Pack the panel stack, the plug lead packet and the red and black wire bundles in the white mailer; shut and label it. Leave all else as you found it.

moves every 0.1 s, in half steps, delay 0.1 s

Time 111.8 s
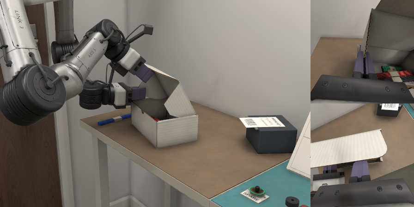C519 R498567512565570529540500408000e442554422 L494591547592507539539501408002e416568600

R522462531493500516500
R532468526495500514500
R537474524495500512500 L500500498
R543484521495500512500e552482535
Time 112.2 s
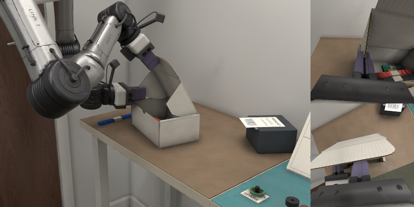C519 R503560517557578525540501408000e453553431 L494591547592507539539502408002e416568600

R545492521495500512500
R543500517495500510500
R535506514496500508500
R521506509
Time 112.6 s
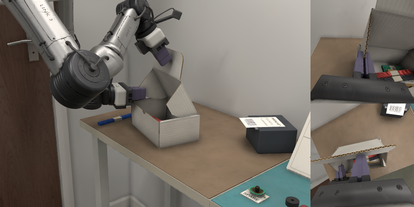C519 R512559521551583522540500408000e462550438 L494591547592507539539502408002e416568600

R504502502
R479498491
R457496481
R436508472
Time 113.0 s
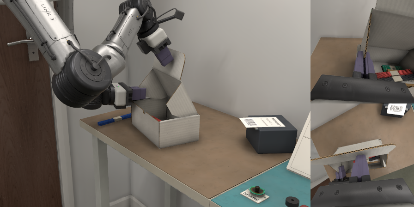C519 R511559521550584522540501408000e463550439 L494591547592507539539502408002e416568600

R428522468498500500500
R428542470
R442556475
R475568489e460510474
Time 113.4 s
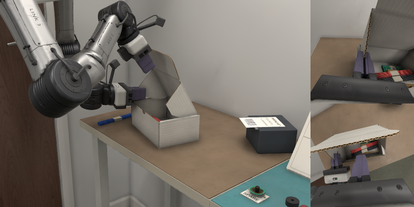C519 R497565515550584522540500408000e453553432 L494591547592507539539502408002e416568600

R508570504
R529562512
R527550512
R516528507
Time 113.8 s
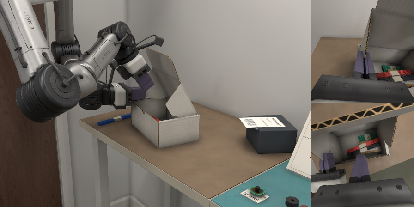C519 R498578515550584521540500408000e448555430 L493591547592507539539502408002e416568600

hold
R500500500
R500500500
R502504502
R512518505
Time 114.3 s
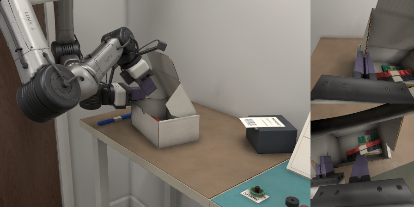C519 R500581516550584522540500408000e448556431 L493591547592507539539502408002e416568600

R525536511500498500500
R533548514
R537554516
R537556516500498500500
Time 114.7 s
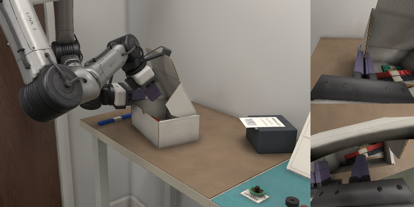C519 R504587518549584522541500409000e448556433 L493591547592507539539502408002e416568600

R537556516e515500521
R537554514
R535550514502498500500
R525540511
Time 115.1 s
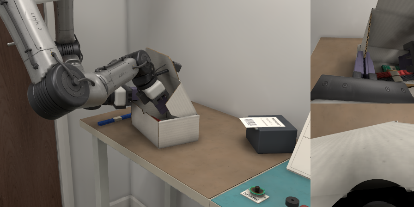C519 R512599521549584522541500409000e451557438 L493591547592507539539502408002e416568600

R516528507
R512522505
R512522505
R512522505
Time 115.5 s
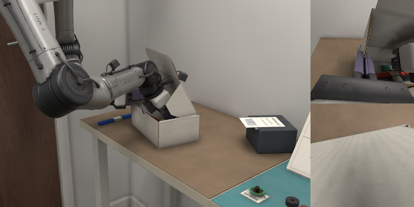C519 R516606523549584523542501409000e452557442 L493591547592507539539502408002e416568600

R512522505
R512522505
R510518505
R506510504
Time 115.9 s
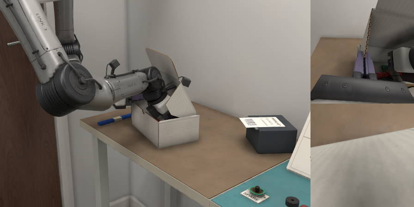C519 R519610524549584523542501409000e453558445 L493591547592507539539502408002e416568600

R502504500
hold
hold
R500502500
R500504500
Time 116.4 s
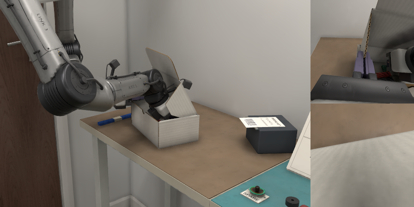C519 R520612524549584523542501409000e453558446 L493591547592507539539502408002e416568600

R500506500
R498508500
R498508500
hold
hold
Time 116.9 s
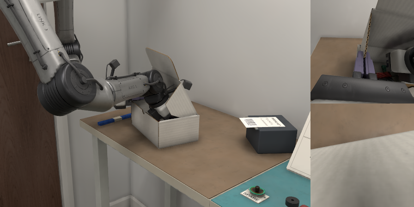C519 R520612524549584523542500409000e453558446 L494591547592507539539502408002e416568600

hold
R498508502
R496506504
R494506508
R493506512
R491506515
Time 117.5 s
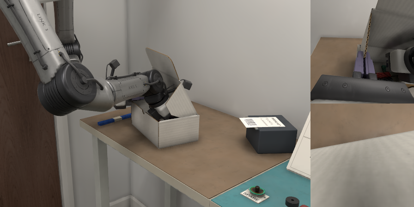C519 R519612525549584523542500409000e453558447 L494591547592507539539502408002e416568600

R491506517
R493506514
R493506512
R491508515
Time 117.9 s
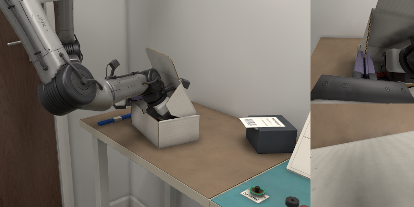C519 R518612527549584523542500409000e453559448 L494591547592507539539502408002e416568600

R491508513
R494508508
hold
R496508504500500500500
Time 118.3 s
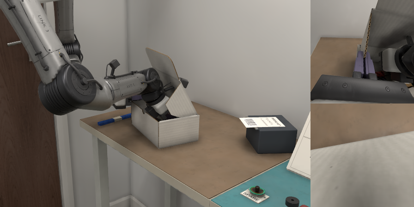C519 R517612529549584523542500409000e452559450 L494591547592507539539502408002e416568600

hold
hold
R498496500
R500492496502502500500
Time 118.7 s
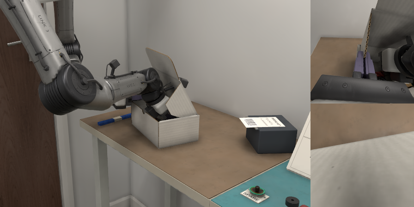C519 R517612530549584523542500409000e452559450 L494591547592507539539502408002e416568600

R507492486
R513498475
R514500471
R512500473
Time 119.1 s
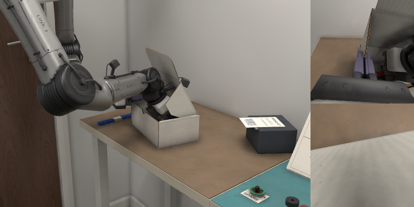C519 R519611526550584523541500409000e452559448 L494591547592507539539502408002e416568600

R505500482
R497500490
R492500494
R492500496
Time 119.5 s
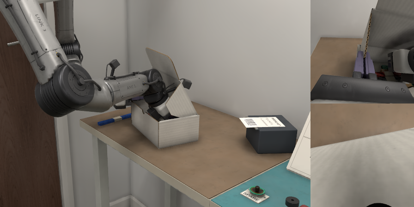C519 R519611523550584523541501409000e452558445 L494591547592507539539502408002e416568600

hold
hold
R504502504
R510504505
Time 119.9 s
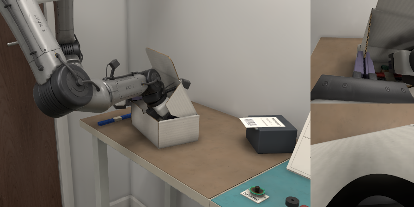C519 R518611522550584523541501409000e452558444 L494591547592507539539502408002e416568600

R510504505
R508504502
hold
hold
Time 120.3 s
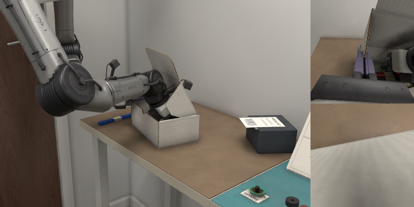C519 R520612523550584523541501409000e453558446 L494591547592507539539502408002e416568600

R500500500
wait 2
R500506500
R500510500
R500512500
R500514500
R500512500
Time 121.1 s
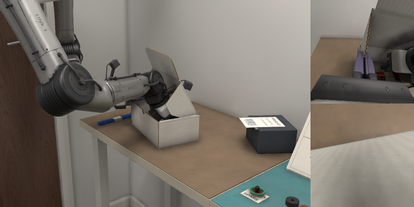C519 R520612523550584523542501409000e452558446 L494591547592507539539502408002e416568600

R500510500
R498510502
R496510506
R496508508
R495508512
R493510512
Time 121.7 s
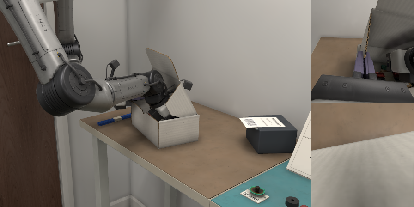C519 R520612524550584523541500409000e452558447 L494591547592507539539502408002e416568600

R493510512
R492510508
hold
hold
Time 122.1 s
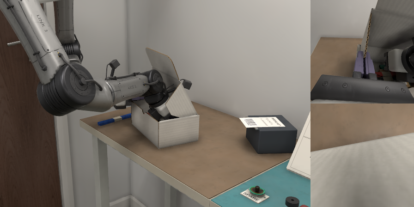C519 R520612525550583523541500409000e452559448 L494591547592507539539502408002e416568600

R496490498
R492478494
R487466491
R483462487
R477452483
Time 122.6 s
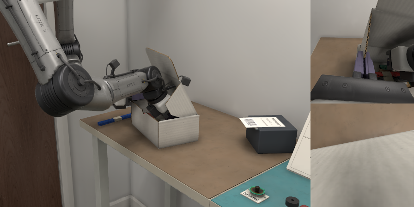C519 R518608525550584523542500409000e452559446 L494591547592507539539502408002e416568600

R471444480
R462434474
R456424473e491490456
R452416473e493488456
